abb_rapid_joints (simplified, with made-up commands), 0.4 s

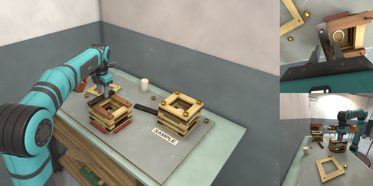R joints -36 0 98 0 82 -150, 548 351 151, 0 -1 -100, 10 -100 1, 41. Base. Camera 43 -439 789, 58 59 -57, 73 -69 2
MoveAbsJ [-35.8,0.4,98.2,-0.2,81.5,-149.6], v10, fine, tool0;
g_MoveTo 41.3;
Set_base [0.0,0.0,0.0];

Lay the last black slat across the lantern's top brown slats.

MoveAbsJ [-31.4,1.7,93.4,0.0,84.8,-139.1], v150, fine, tool0;
